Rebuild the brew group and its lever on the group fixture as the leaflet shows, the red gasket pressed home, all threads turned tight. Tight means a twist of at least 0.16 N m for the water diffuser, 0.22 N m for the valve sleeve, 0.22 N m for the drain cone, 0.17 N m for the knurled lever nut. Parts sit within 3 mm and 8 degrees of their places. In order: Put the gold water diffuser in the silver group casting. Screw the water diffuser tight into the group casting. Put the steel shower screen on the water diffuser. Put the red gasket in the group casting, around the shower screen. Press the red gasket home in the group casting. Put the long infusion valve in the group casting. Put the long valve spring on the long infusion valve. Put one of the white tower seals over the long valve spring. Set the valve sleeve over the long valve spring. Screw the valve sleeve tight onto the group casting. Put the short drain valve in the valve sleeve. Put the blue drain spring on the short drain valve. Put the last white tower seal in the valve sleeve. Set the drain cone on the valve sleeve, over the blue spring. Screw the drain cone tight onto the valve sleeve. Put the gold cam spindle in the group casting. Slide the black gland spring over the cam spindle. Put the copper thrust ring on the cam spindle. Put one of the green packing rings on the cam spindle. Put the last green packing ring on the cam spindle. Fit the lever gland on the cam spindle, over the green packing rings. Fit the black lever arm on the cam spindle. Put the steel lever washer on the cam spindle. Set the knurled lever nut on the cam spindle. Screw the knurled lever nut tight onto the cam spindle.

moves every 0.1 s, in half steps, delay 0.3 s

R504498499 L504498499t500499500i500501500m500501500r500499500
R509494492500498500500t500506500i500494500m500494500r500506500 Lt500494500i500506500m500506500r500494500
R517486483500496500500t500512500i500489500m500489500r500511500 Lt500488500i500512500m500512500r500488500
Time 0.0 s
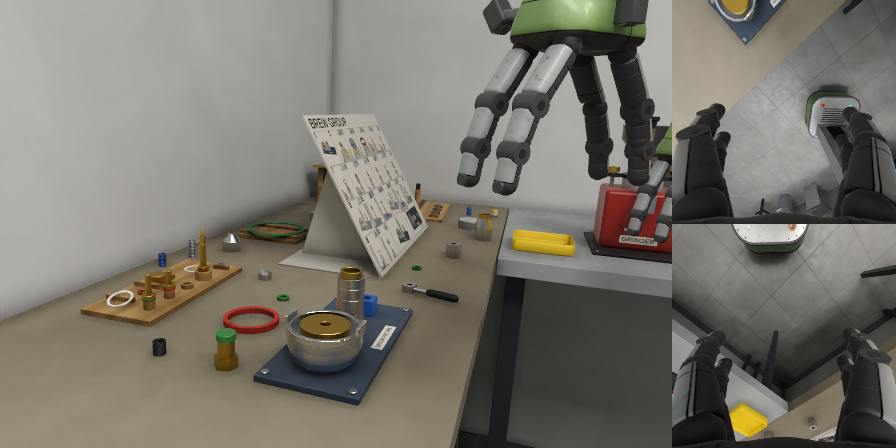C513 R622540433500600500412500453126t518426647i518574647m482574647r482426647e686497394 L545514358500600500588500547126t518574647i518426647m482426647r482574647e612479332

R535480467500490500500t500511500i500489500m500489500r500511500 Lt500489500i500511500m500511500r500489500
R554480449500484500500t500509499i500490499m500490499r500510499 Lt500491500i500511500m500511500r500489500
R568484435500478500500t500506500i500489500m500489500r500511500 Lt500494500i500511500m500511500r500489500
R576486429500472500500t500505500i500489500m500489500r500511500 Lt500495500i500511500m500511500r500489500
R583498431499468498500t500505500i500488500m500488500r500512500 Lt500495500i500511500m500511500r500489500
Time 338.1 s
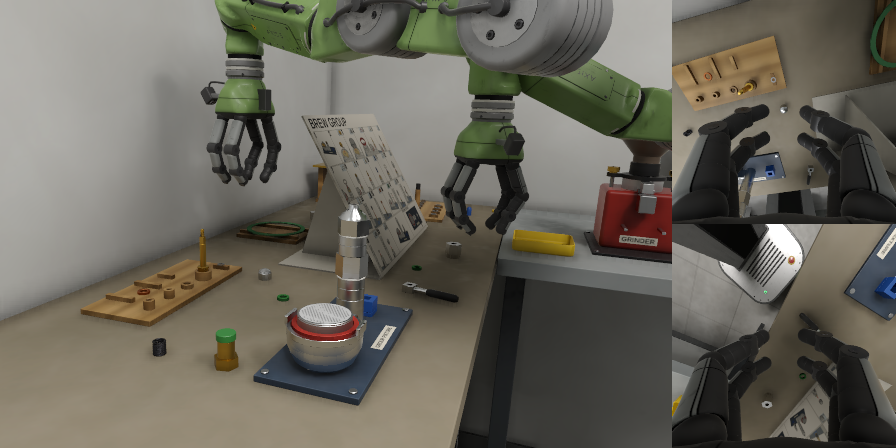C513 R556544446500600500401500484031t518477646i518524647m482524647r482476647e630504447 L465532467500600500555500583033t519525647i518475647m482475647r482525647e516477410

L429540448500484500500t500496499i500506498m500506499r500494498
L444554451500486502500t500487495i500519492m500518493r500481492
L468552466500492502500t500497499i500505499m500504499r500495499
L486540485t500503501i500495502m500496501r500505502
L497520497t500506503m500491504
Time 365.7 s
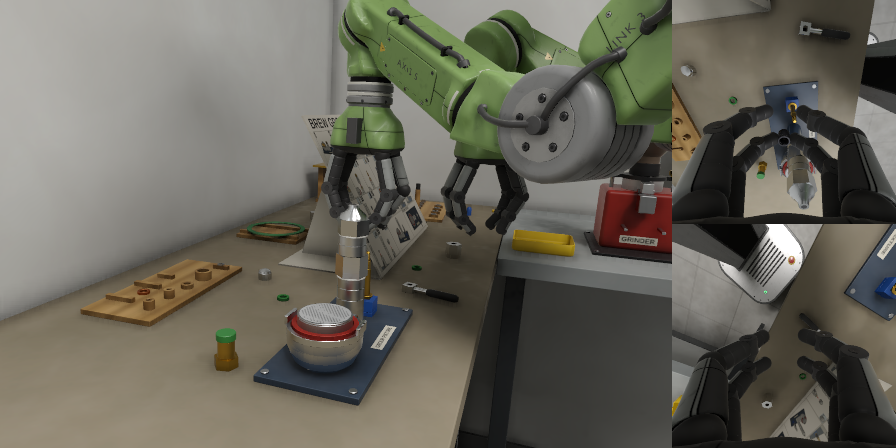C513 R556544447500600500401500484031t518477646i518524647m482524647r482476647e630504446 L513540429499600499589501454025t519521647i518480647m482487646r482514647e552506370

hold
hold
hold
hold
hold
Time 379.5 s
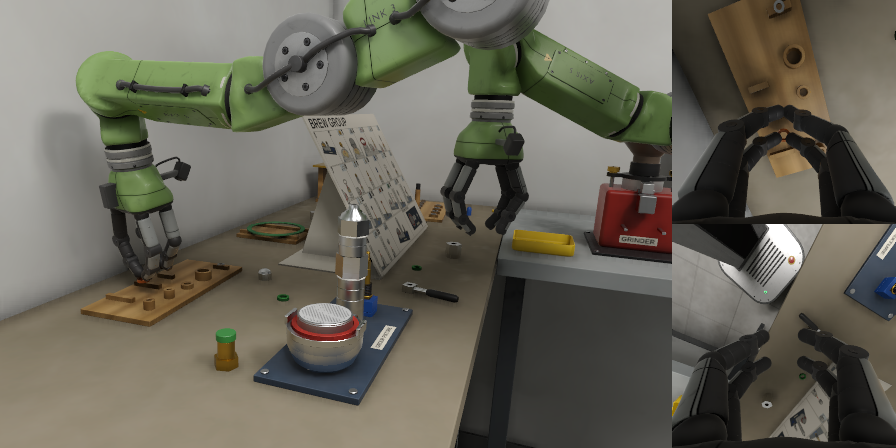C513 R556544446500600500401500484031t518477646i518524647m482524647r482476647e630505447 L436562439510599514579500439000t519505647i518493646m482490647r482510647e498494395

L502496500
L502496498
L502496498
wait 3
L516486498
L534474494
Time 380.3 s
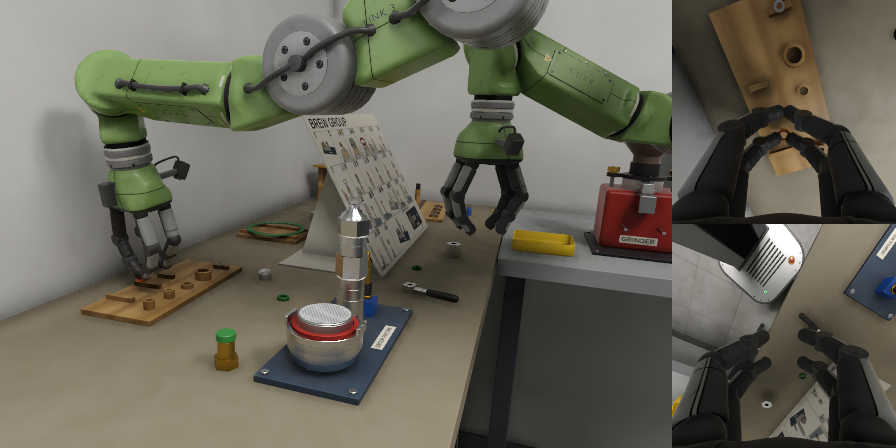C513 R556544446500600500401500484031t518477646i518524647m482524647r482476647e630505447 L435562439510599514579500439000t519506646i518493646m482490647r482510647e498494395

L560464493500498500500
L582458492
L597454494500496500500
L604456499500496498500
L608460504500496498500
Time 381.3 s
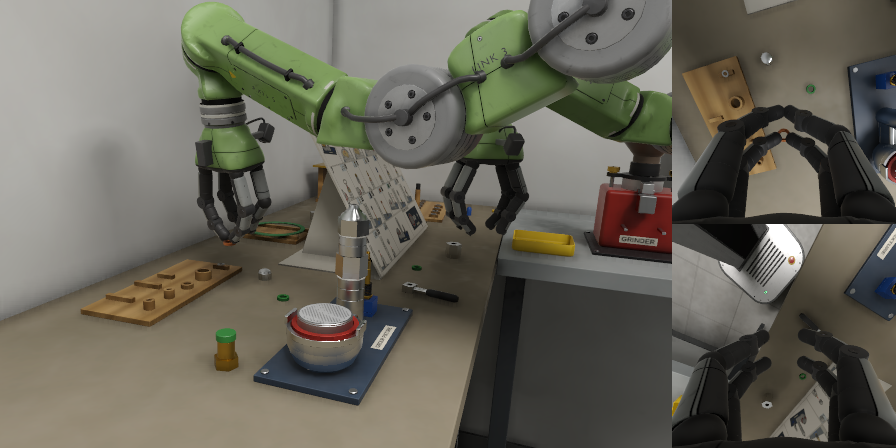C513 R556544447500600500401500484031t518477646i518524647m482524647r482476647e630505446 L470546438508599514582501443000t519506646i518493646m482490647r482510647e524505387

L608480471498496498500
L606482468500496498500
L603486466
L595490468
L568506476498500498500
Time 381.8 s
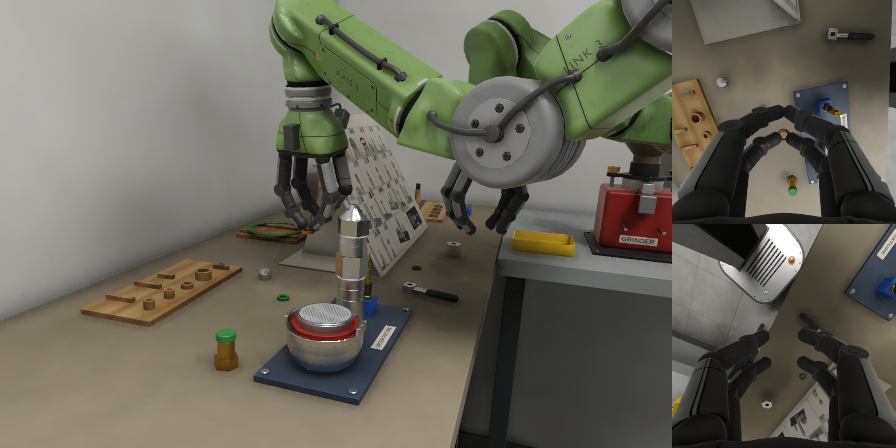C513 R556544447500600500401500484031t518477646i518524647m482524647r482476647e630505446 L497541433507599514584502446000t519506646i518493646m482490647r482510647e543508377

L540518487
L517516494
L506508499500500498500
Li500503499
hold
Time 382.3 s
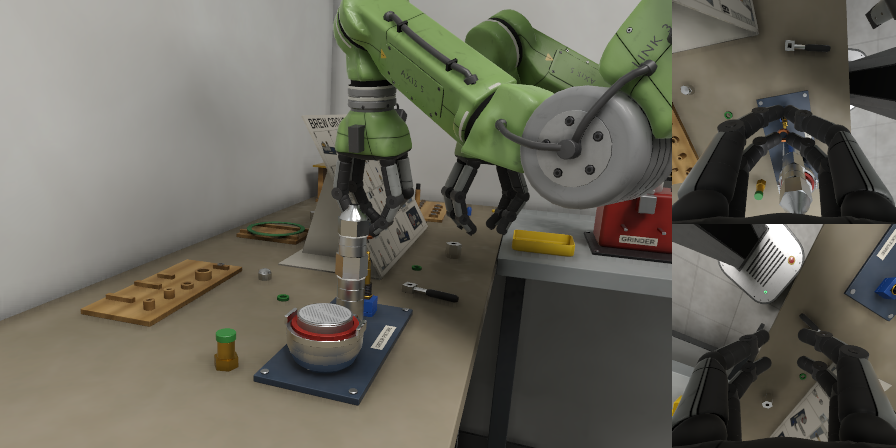C513 R556544446500600500401500484031t518477646i518524647m482524647r482476647e629505446 L515541427507599514585501447000t519506646i518493646m482490647r482510647e555510365

hold
hold
hold
hold
hold
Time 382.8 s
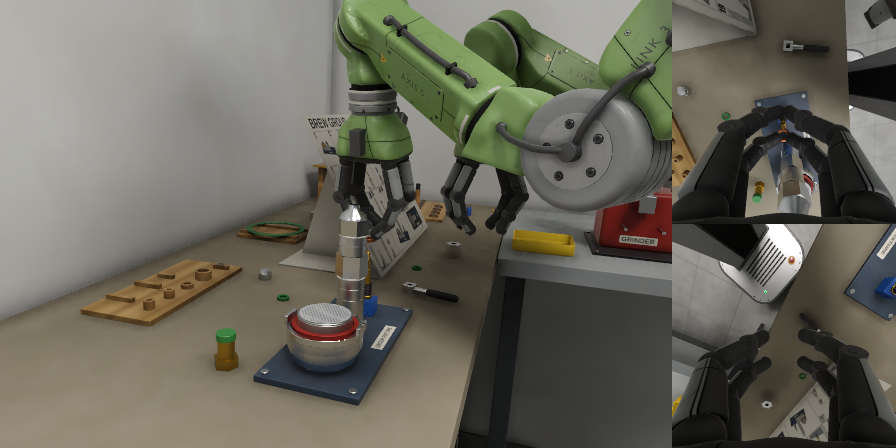C513 R556544447500600500401500484031t518477646i518524647m482524647r482476647e629505446 L515542427508599514585501447000t519506646i518493646m482490647r482510647e556510365

L498500500
Le510466488
L500500498
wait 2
L502506500
L502512502
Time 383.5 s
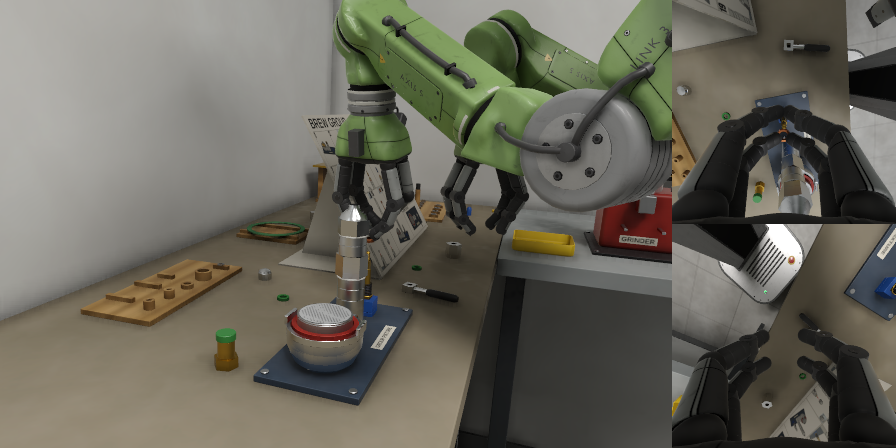C513 R556544447500600500401500484031t518477646i518524647m482524647r482476647e630505446 L515542427508599514585500447000t519506646i518493646m482490647r482510647e556510365

L503514503e503506497
L502512502e503502495
L502512500e503500495
L502512500
L502512500
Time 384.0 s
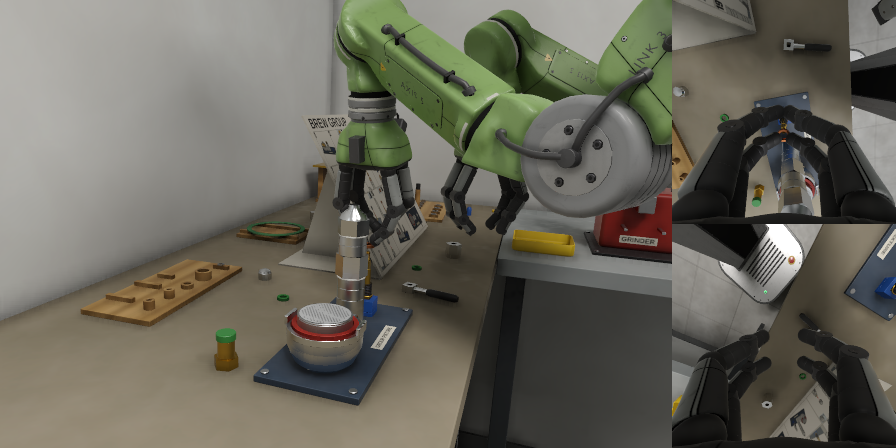C513 R556544447500600500401500484031t518477646i518524647m482524647r482476647e630505446 L515544428508599514585501447000t519506646i518493646m482490647r482510647e556511364

L500514500
L500514500
L502514500
L502512500
L502512498
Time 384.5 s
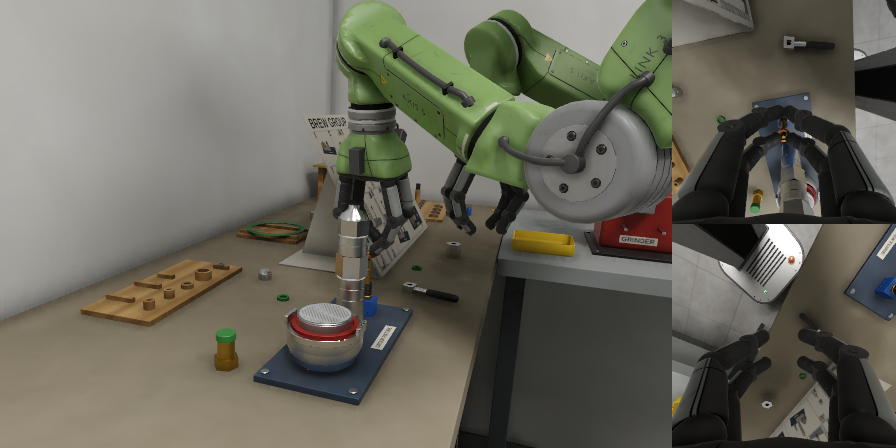C513 R556544446500600500401500484031t518477646i518524647m482524647r482476647e630505446 L515548428508599514585500447000t519506646i518493646m482490647r482510647e556512364

hold
L500502498
hold
hold
Lt500503499i500497500m500498500r500502500
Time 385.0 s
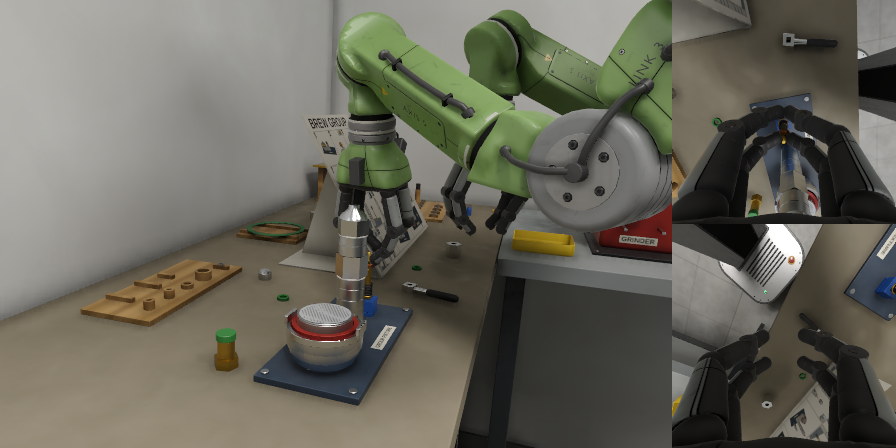C513 R556544446500600500401500484031t518477646i518524647m482524647r482476647e630505446 L516550428508599514585500447000t519506646i518493646m482490647r482510647e557514363

hold
hold
Lt500504500i500498500m500498500r500502500
Li500498500
Lt500504501m500498500r500502500
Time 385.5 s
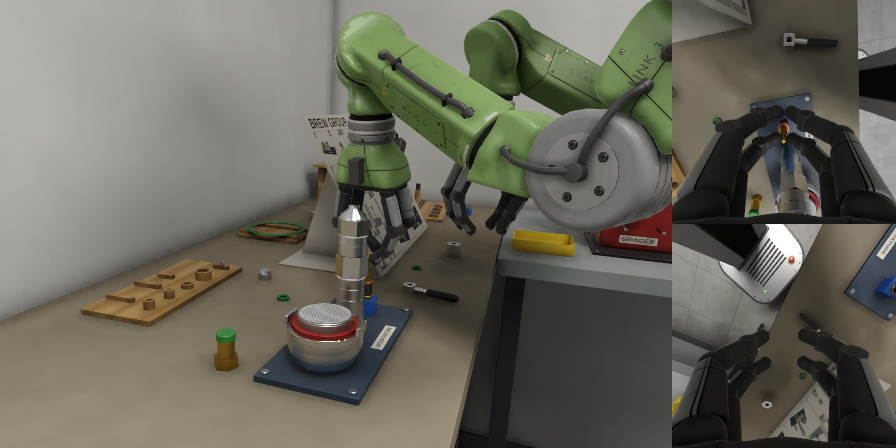C513 R556544446500600500401500484031t518477646i518524647m482524647r482476647e630505446 L515550428508599514585501447001t519508645i518491646m482489647r482512647e557514363

Lt500505501i500498500
Lt500505501m500498500r500502500
Lt500504501i500498500
Lt500504501m500498500r500502500
Lt500504501i500498500
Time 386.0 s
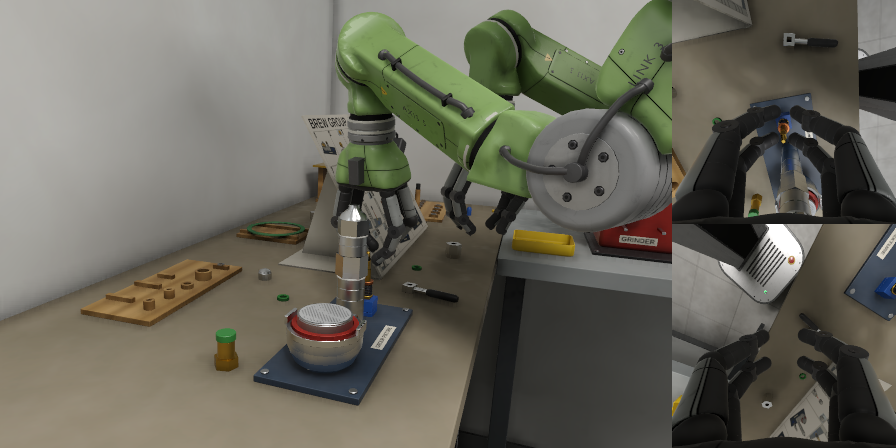C513 R556544446500600500401500484031t518477646i518524647m482524647r482476647e630505446 L515550428508599514585501447010t519515646i518488646m482486647r482514647e557514363

Lm500498500r500502500
L502498500t500502500i500498500
L502490500i500498500m500498500r500502500
L500478500i500498500
L500474500i500498500m500498500r500502500
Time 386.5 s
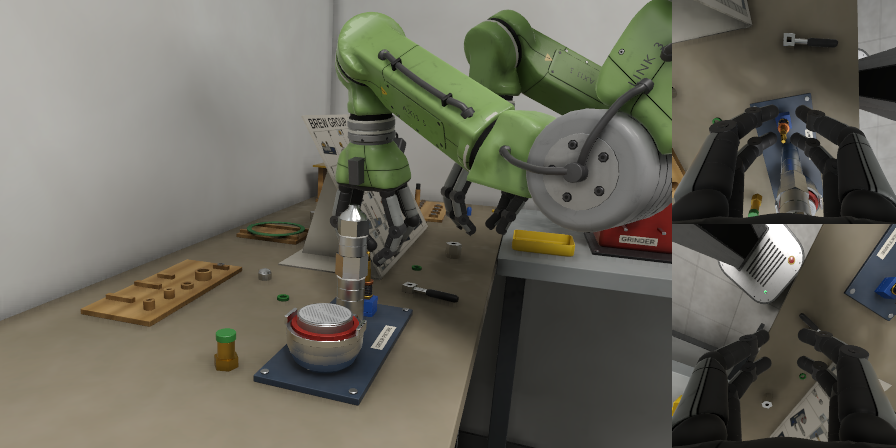C513 R556544446500600500401500484031t518477646i518524647m482524647r482476647e630505446 L515550428508599514585501447018t519520647i518486646m482484647r482516647e557514363

L500474500i500498500
L502482500i500497500m500498500r500502500
Lr500502500
Li500497501m500498500r500502500
Li500497501
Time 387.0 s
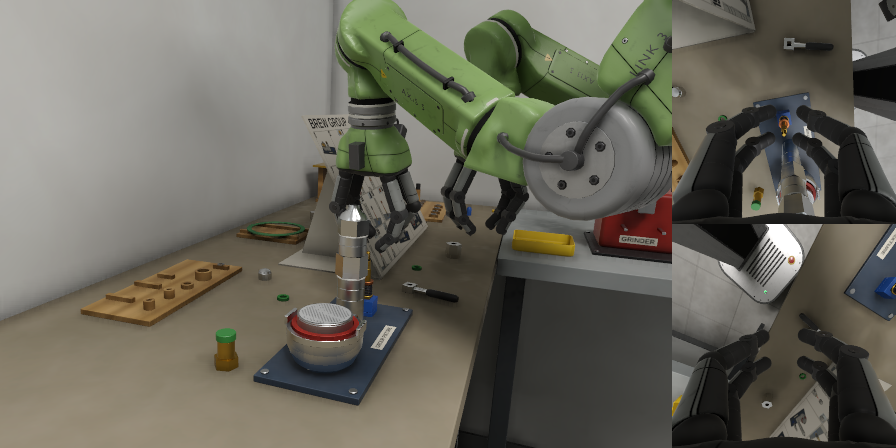C513 R556544446500600500401500484031t518477646i518524647m482524647r482476647e630505446 L515545428508599514585501447022t519521647i518483646m482482647r482519647e556512364

Lm500498500r500501500
Lt500508502i500491502m500491502r500508502
Lt500525505i500476504m500476504r500525505
Lt500540503i500459502m500459502r500537503
Lt500542497i500458498m500458498r500543497
Li500473496m500473496r500531495
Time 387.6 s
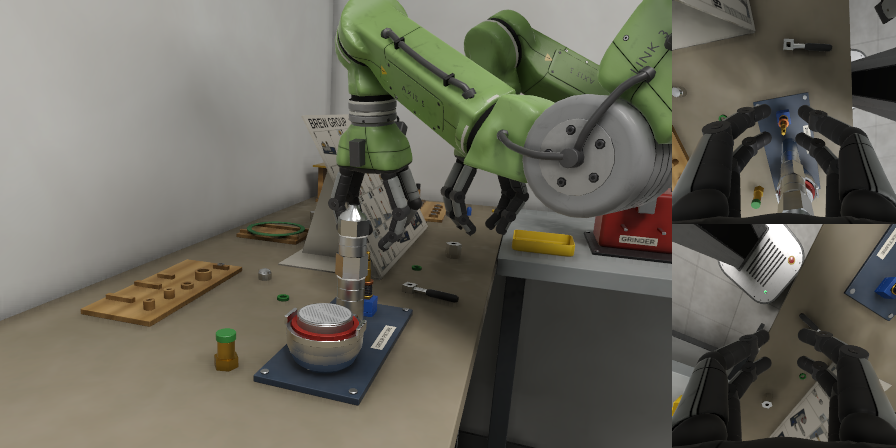C513 R556544446500600500401500484031t518477646i518524647m482524647r482476647e630505446 L515545428508599514585500447035t519526648i518475648m482475648r482525648e556511364

Lt500513496i500485496m500485496
Lr500506498
Lt500502499
hold
L500500500t500495500i500502500m500502500r500498500
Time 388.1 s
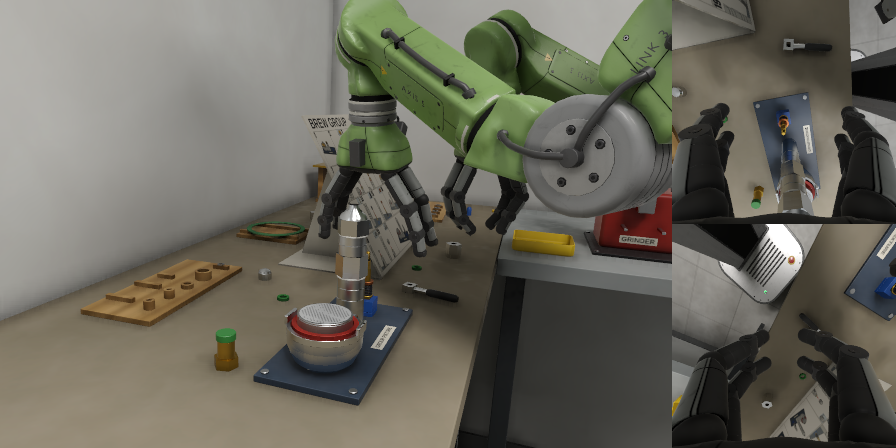C513 R556544446500600500401500484031t518477646i518524647m482524647r482476647e630505446 L515545428508599514585501447126t519573647i518429647m482428647r482573647e556511364

L497496503t500487500i500508500m500508500r500492500
L493494504t500488500i500511500m500511500r500489500
Re500502500 L491492506t500491499i500510499m500510499r500489499e495488507
Re500504500 L491490506t500494500i500510499m500510499r500490499e495486505
L491490506t500495500i500511500m500511500r500489500
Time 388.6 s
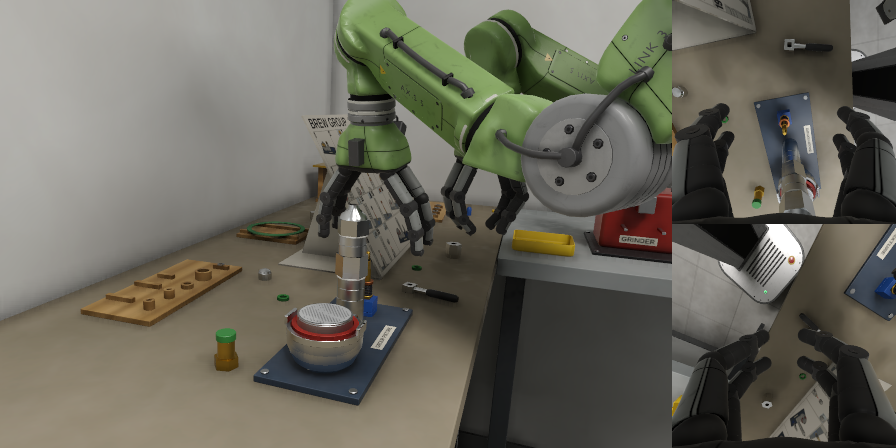C513 R556544446500600500401500484031t518477646i518524647m482524647r482476647e630505446 L515545428508599514585500447121t519568647i518430647m482430647r482570647e556511364

L490492508t500495500i500512500m500512500r500488500
L482494512t500495500i500512499m500512499r500488499
L475494516t500493500i500512495m500512495r500488495
L471494519t500492500i500512489m500512489r500487489
L471494519t500492499i500513486m500513486r500487486
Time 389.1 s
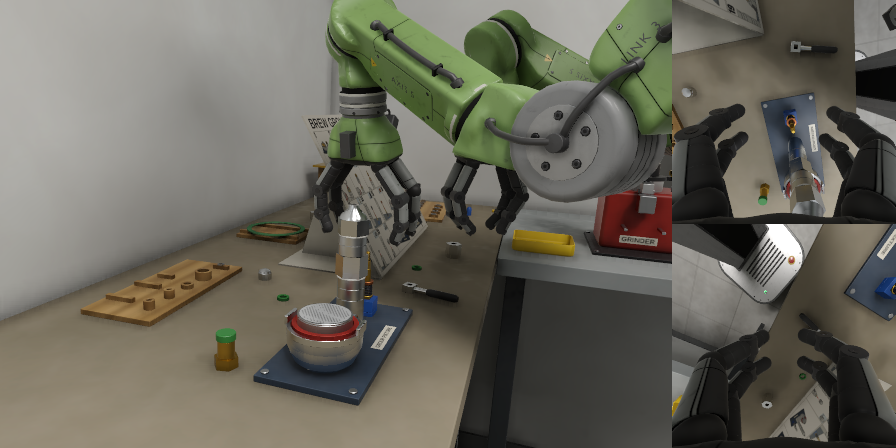C513 R556544446500600500401500484031t518477646i518524647m482524647r482476647e629506447 L512542430508599514585500447088t519554647i518450647m482450647r482550647e554509367

L471496517t500491495i500511489m500511489r500489489
L469498517t500491491i500510494m500510494r500490494
L469502517t500490488i500509498m500510498r500491498
L469506515t500489489i500505500m500505500r500495500
L469508515t500491493i500505500m500504500r500496500
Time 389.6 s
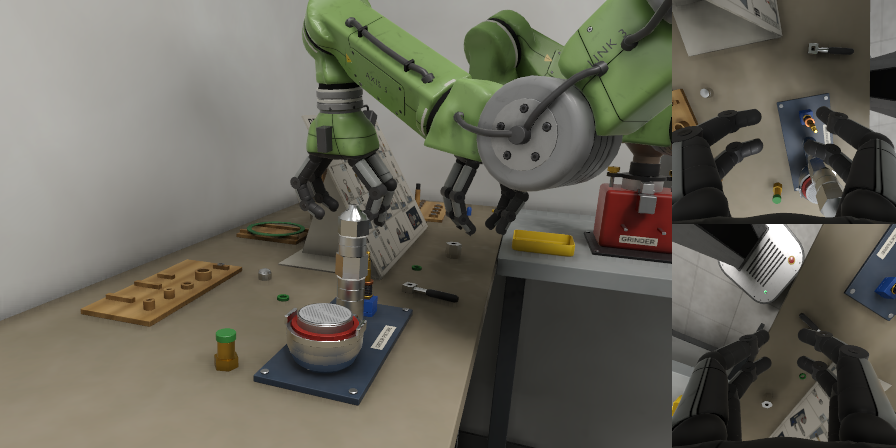C513 R556544447500600500401500484031t518477646i518524647m482524647r482476647e629506447 L504541435508599514585500447055t519541643i518470631m482470631r482529631e548508373

L467510516498500502500t500492497m500502500
L471512515497498503500t500493499i500502500r500498500
L474516512497496503500t500496499i500503499m500503499r500497499
L479518509493496506500t500492497i500512495m500512495r500488495
L483522506491496506500t500499500i500501500m500501500r500499500
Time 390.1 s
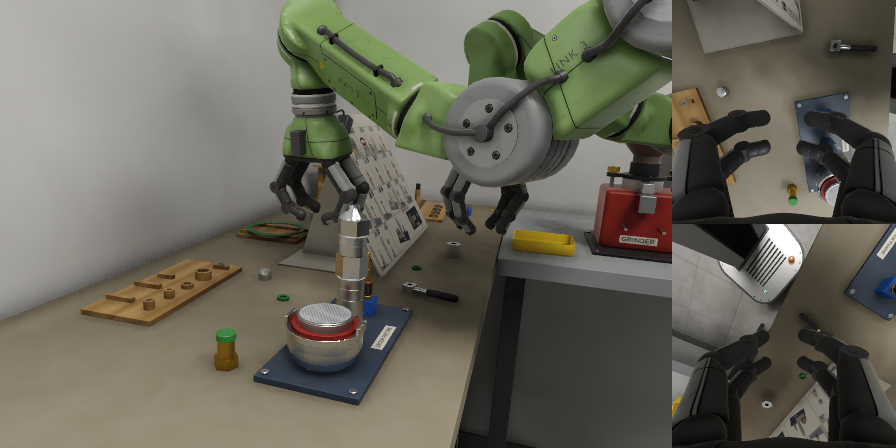C513 R556544447500600500401500484031t518477646i518524647m482524647r482476647e629506446 L496544439508599513585500447031t518526631i518479631m482478631r482522630e542508379

L484524504489494507500t500500501i500496501m500497501r500503501
L484526504491494506500r500506503
L486528503493496506500m500497501
L489528505495496505500
L491530504495498503500
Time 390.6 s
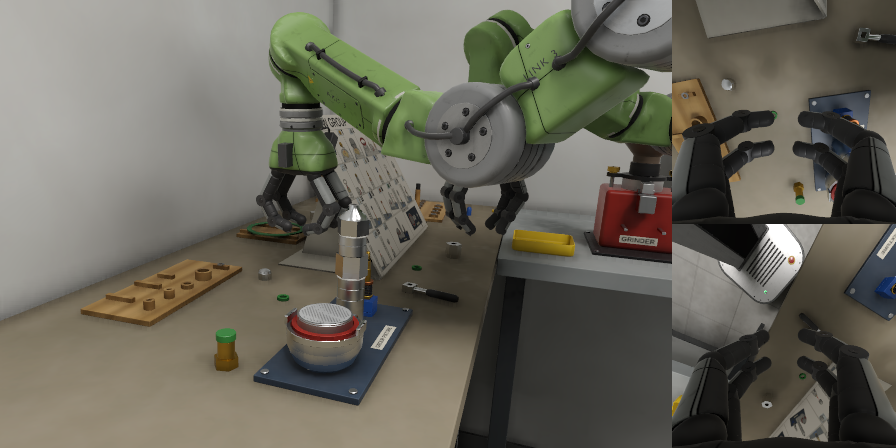C513 R556544447500600500401500484031t518477646i518524647m482524647r482476647e629506447 L490549441504600505587500451024t518521630i518481630m482481630r482519630e538509383

L492532502497498503500
L492532502
L494530501498498502500
L496524501
L500520500
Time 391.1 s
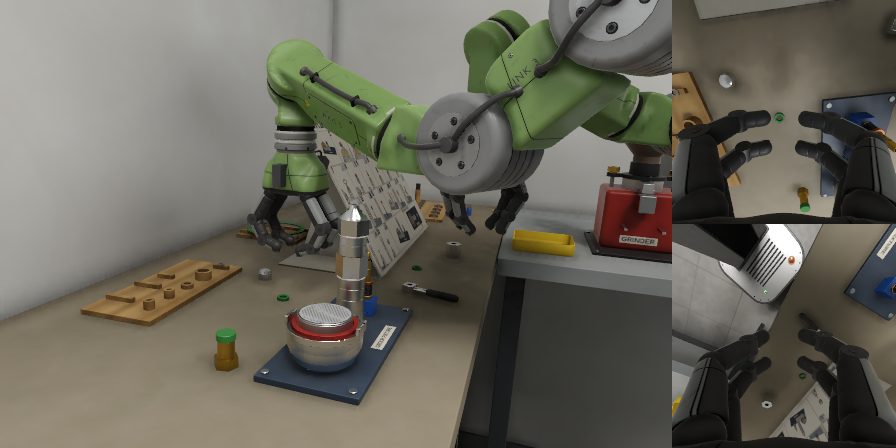C513 R556544447500600500401500484031t518477646i518524647m482524647r482476647e629506447 L487558442501600501588500453026t518521630i518479630m482479630r482521631e537511386

L500516500
L500514500
L500514500
L500512500
L502508498
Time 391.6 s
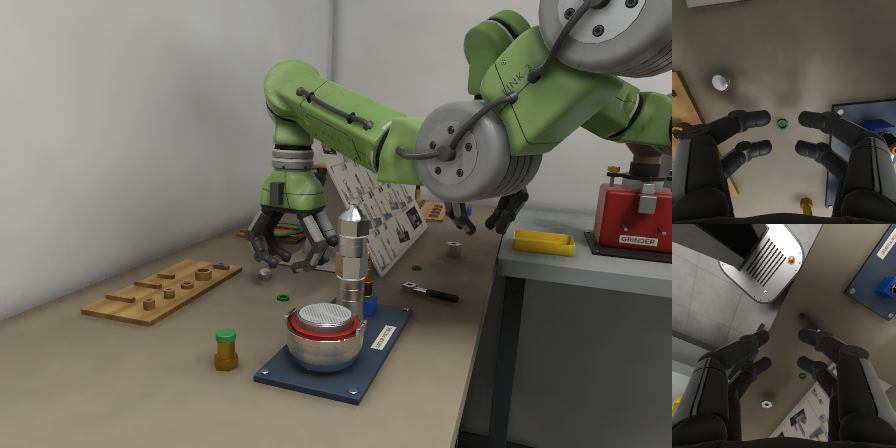C513 R556544447500600500401500484031t518477646i518524647m482524647r482476647e629506446 L486564443500600500589500454026t518521630i518479630m482479630r482521631e537513386

hold
hold
hold
hold
L500512500e498514500
L498526500e498516500
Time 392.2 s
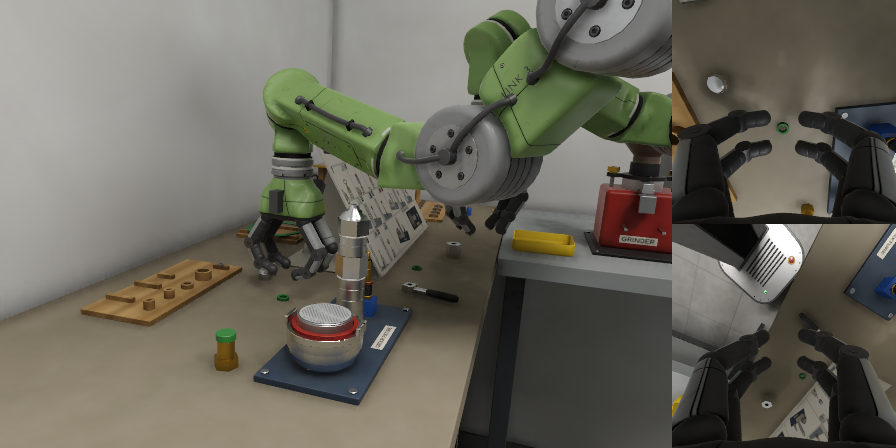C513 R556544447500600500401500484031t518477646i518524647m482524647r482476647e629506446 L486566443500600500589500454026t518521630i518479630m482479630r482521631e537514386

L500532498
L500528500
L502526498
L502522498
hold
hold
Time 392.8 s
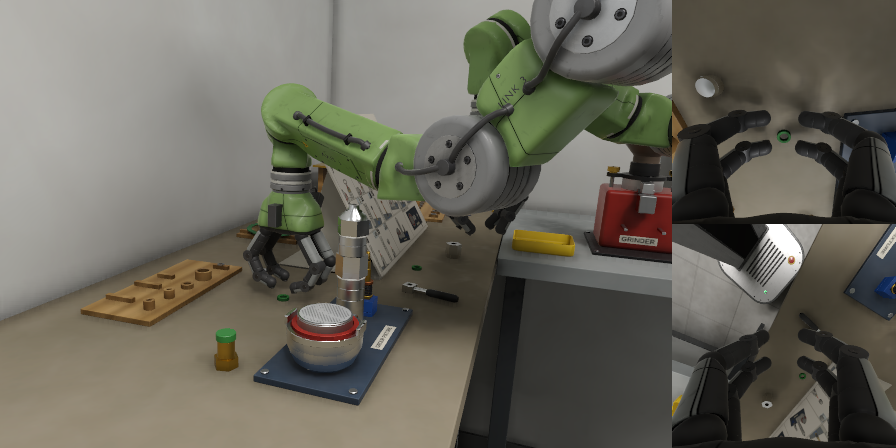C513 R556544447500600500401500484031t518477646i518524647m482524647r482476647e629506446 L485571443500600500589500454026t518521630i518479630m482479630r482521631e537516386

hold
Lt500496500i500502500m500502500r500497499
Lt500493500i500504500m500505500r500495499
L502500500r500495500
Li500504500m500505500r500495500
Lt500498500i500504500m500505500r500496500
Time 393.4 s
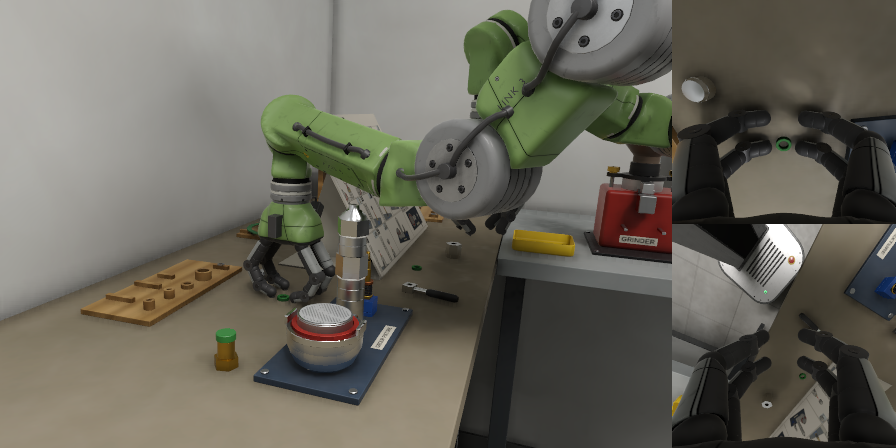C513 R556544447500600500401500484031t518477646i518524647m482524647r482476647e629506446 L485575443500600500589500454025t518520630i518479630m482480630r482520631e537517386

Lt500498500i500504500m500505500r500495500
Lt500497500i500504500m500499500r500501500
Lt500497500i500504501r500501500
Lt500497501i500504501
Lt500497500i500505500
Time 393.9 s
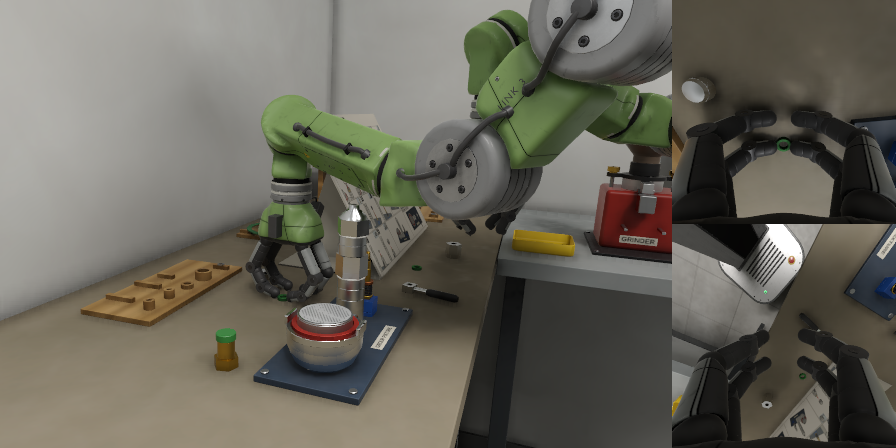C513 R556544447500600500401500484031t518477646i518524647m482524647r482476647e629506446 L485575443500600500589500454012t519514630i518485630m482486631r482515631e537517386

Lt500496500i500505500
Lt500496500i500505500
Li500504500
Lt500499500i500501500
Lt500499498i500504497m500504498r500496498
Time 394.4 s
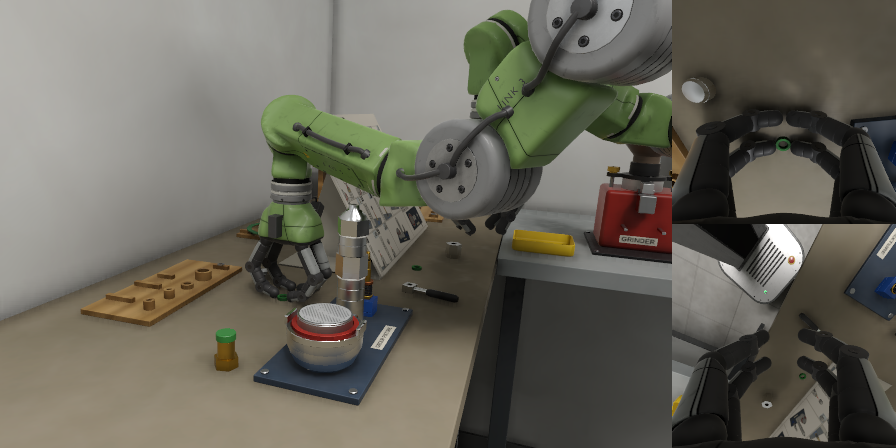C513 R556544447500600500401500484031t518477646i518524647m482524647r482476647e629506446 L485575443500600500589500454001t519509631i518492631m482484631r482515631e537517386

Lt500498497i500506496m500507497r500493497
Lt500498498
Li500505498m500505498r500495498
hold
hold
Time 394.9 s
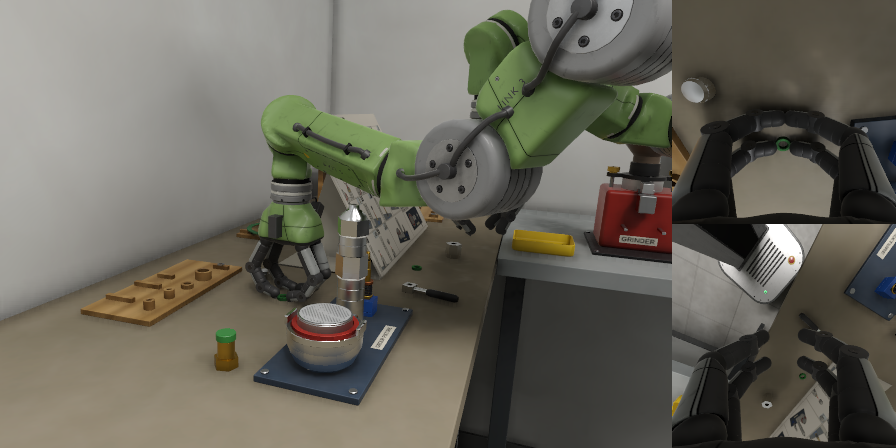C513 R556544447500600500401500484031t518477646i518524647m482524647r482476647e629506446 L486575443500600500589500454000t519507630i518494630m482485630r482514630e537517386

L500494500
L500488500
L502482498
L502478498t500499500i500502499m500501500r500499500
L502478498
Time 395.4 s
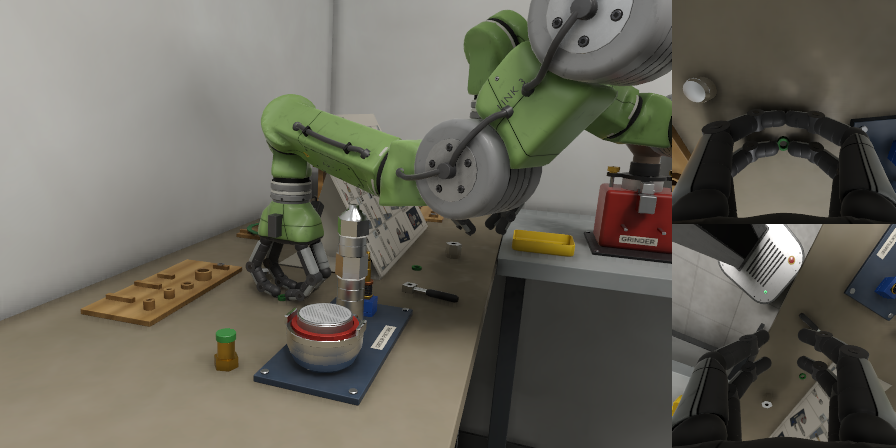C513 R556544447500600500401500484031t518477646i518524647m482524647r482476647e629506446 L485574443500600500589500454000t519507630i518495630m482487629r482512629e537517386

L502480500
L502488500t500499499
Lm500502499r500498499
hold
hold
